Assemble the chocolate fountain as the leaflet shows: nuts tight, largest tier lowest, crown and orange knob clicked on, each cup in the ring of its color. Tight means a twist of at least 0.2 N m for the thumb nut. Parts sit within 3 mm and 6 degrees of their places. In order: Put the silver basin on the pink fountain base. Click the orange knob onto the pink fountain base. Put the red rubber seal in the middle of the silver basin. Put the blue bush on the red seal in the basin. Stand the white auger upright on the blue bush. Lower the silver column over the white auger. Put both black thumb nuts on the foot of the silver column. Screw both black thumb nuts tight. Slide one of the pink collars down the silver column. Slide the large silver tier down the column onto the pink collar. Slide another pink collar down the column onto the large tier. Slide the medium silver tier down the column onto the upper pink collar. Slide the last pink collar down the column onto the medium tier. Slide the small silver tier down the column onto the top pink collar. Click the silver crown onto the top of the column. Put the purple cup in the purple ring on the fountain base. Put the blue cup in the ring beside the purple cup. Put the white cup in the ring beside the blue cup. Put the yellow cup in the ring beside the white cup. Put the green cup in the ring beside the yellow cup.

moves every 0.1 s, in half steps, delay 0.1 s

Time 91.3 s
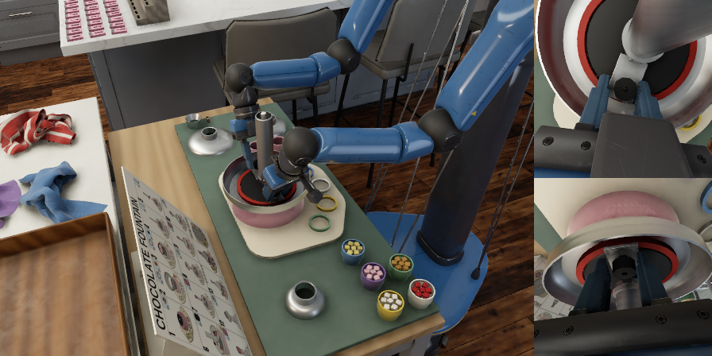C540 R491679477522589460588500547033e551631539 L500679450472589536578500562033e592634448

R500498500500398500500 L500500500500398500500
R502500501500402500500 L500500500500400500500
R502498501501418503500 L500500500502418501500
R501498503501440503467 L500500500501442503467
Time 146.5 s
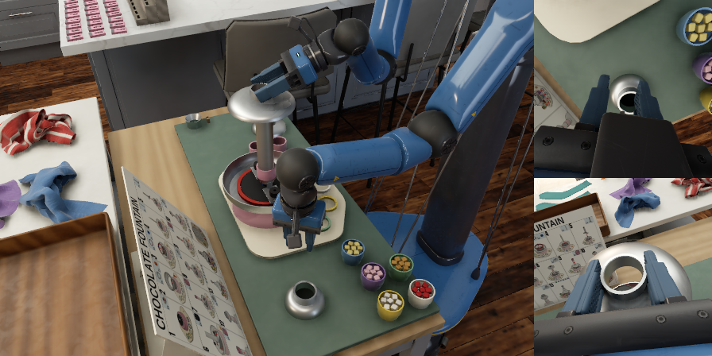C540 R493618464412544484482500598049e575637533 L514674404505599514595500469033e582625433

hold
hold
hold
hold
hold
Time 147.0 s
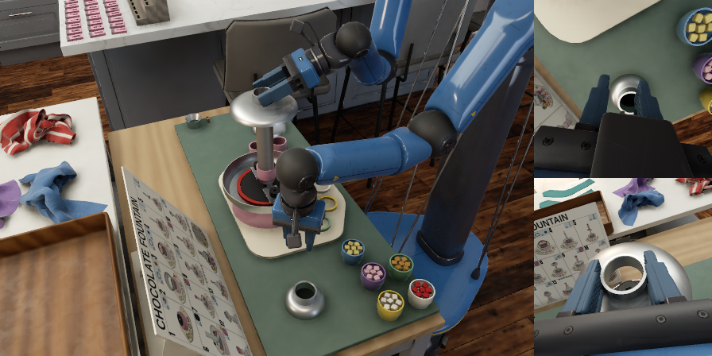C540 R493618464412544483481500598049e575637533 L514674404505599514595500469033e582625433

R500504500
R500510500
R500520500
R501530498
R500538500
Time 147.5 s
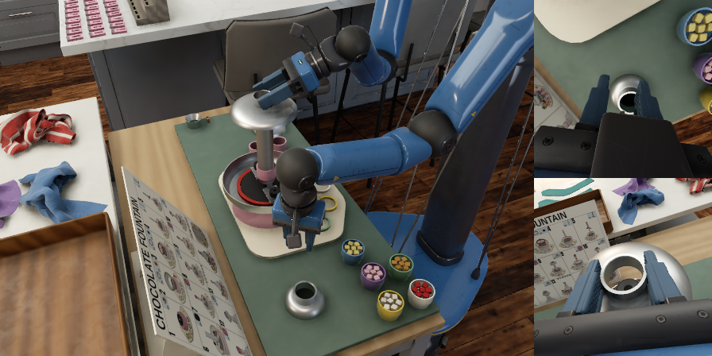C540 R493622464412544483481500598049e576638535 L514674404505599514595500469033e582625433

R500546500
R500558500
R502570501
R502582501
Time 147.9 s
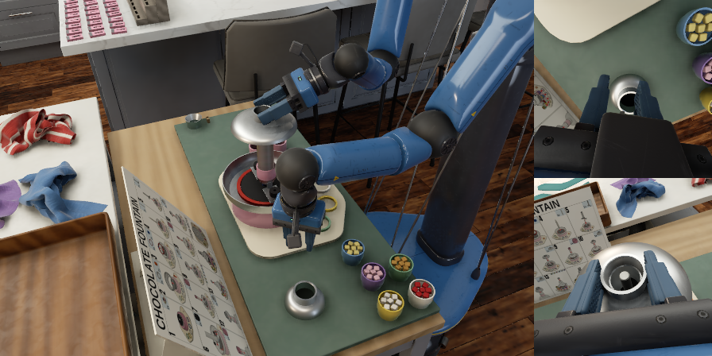C540 R493631464412544483481500598049e578639538 L514674404505599514595500469033e582625433

R500586500
R500590500
R502586501
R502574501
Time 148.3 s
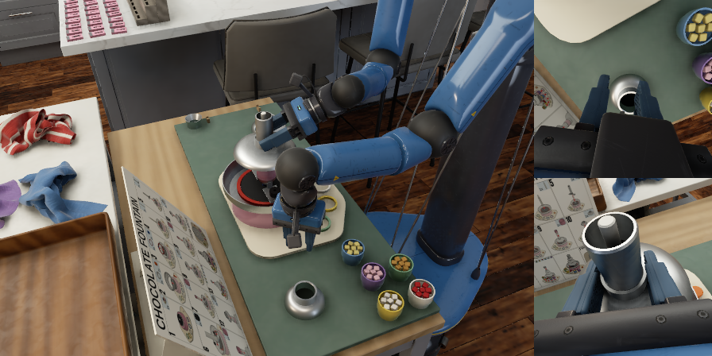C540 R493651464412543483481500598049e581640543 L514674405505599514595500469033e582625433

R501556498
R500534500
R502514501
R502504501
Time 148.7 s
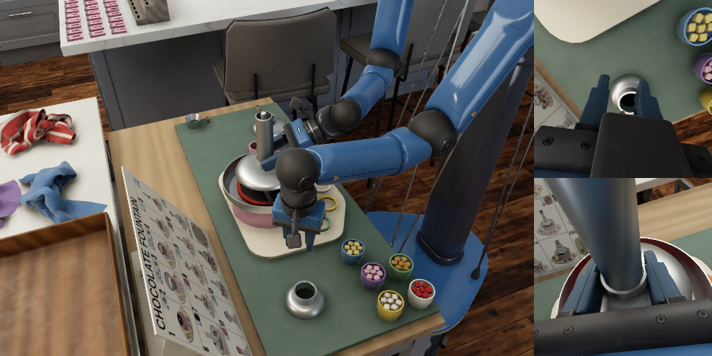C540 R493664464412544483481500598049e581640545 L514674405505599514595500469033e582625433

hold
R500500500
hold
R500500500500500500510
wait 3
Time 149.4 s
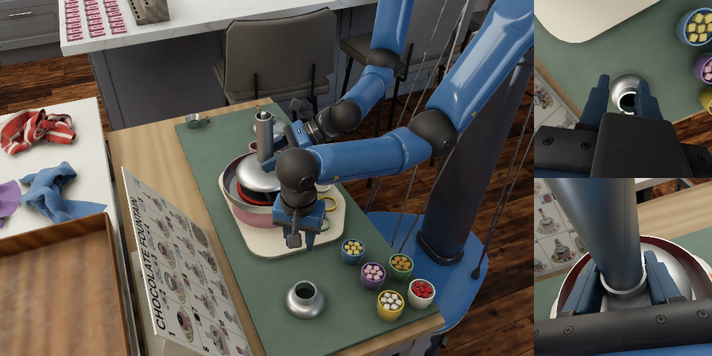C540 R493664464412544483481500598052e581640545 L514674405505599514595500469033e582625433

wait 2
R502498501
R512492502
R524482505
R544470513
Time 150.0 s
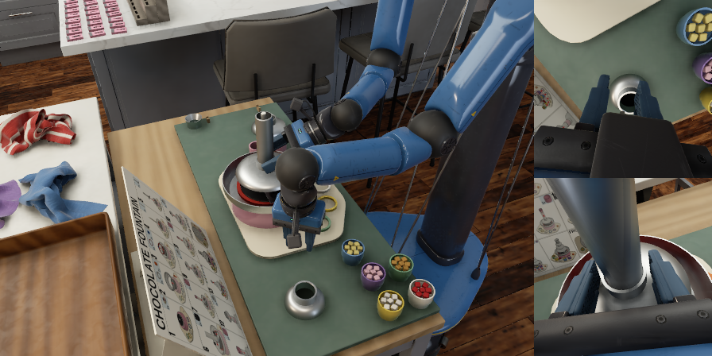C540 R494664464412544483481500598059e582641545 L514674404505599514595500469033e582625433

R558460522501500498500
R550466549502500494500
R528480577501500492500
R504496607502500490500
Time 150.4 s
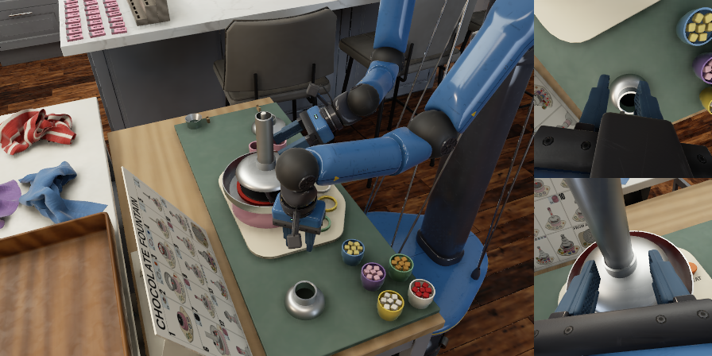C540 R504657470413546483481500598059e586642553 L514674404505599515595500469033e582625433

R486512625503500486504
R482532624503500486500
R488550615502500488500
R493570607502502490500
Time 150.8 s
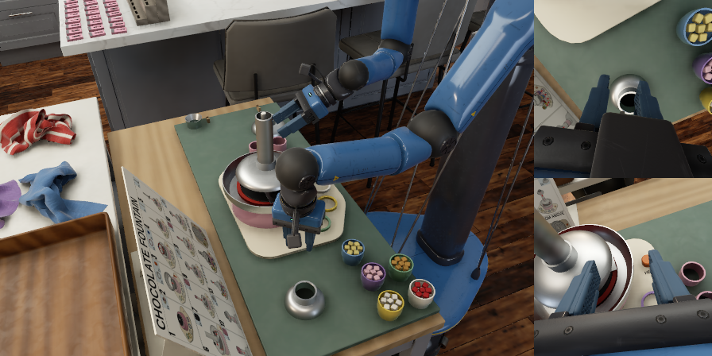C540 R503661498418555483480500598060e600640572 L514674405505599514595500469033e582625433

R495582601504502491500
R497586597504500491500
R500582590502500490500
R499560568501500492500
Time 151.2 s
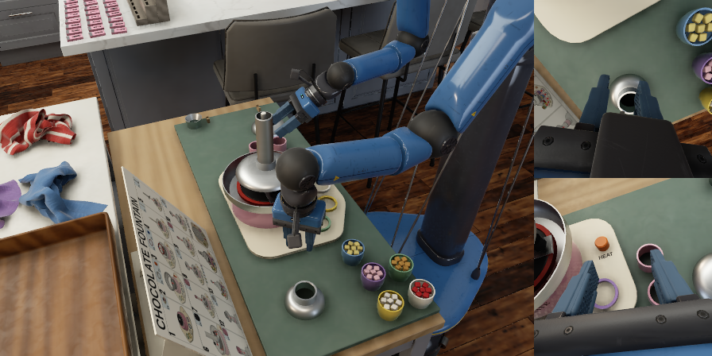C540 R502679520423562484480500598063e614637574 L514674404505599514595500469033e582625433

R499538542
R499518519503502499500
R500506506
hold
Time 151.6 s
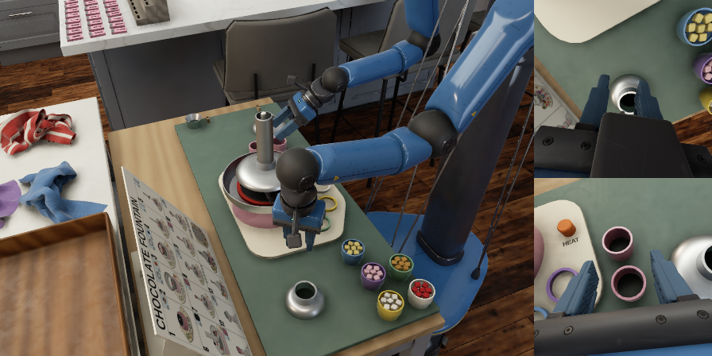C540 R502686528425564485481500598063e616636572 L514674405505599514595500469033e582625433

hold
R500514500
R502532501
R503548499
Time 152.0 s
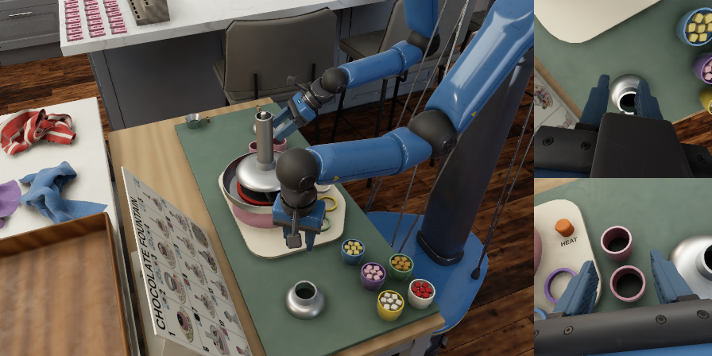C540 R501687528425564486481500598063e616636572 L514674405505599514595500469033e582625433

R503556499
R502544501
R502524501498498499460
R500508500498498499460
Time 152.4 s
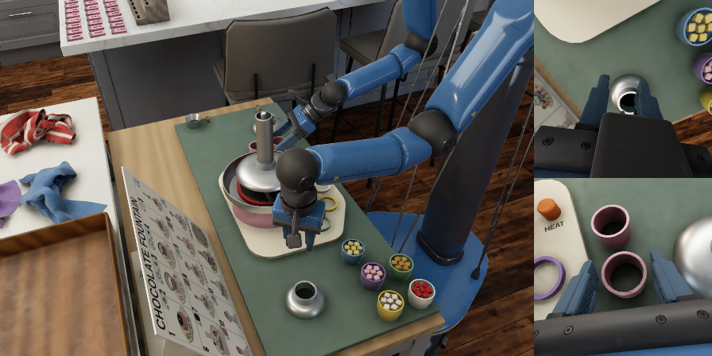C540 R502698528425564486481500598063e614637571 L514674405505599514595500469033e582625433

R500502500501500498460
hold
R500498500500500500460
R500498500500500500490
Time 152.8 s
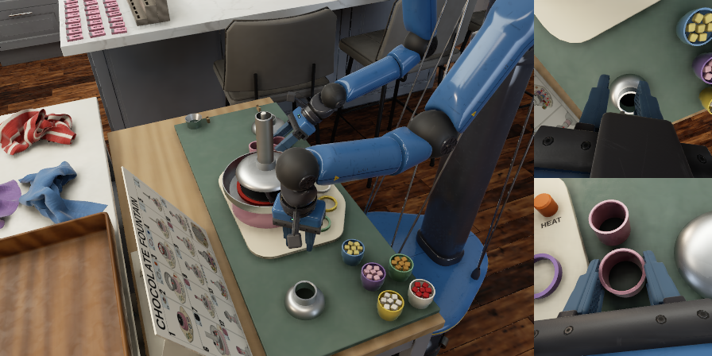C540 R502699528425565485480500598047e614637571 L514674405505599514595500469033e582625433

R500498500500500500490
R500490500500500500490
R500478500
R500456494
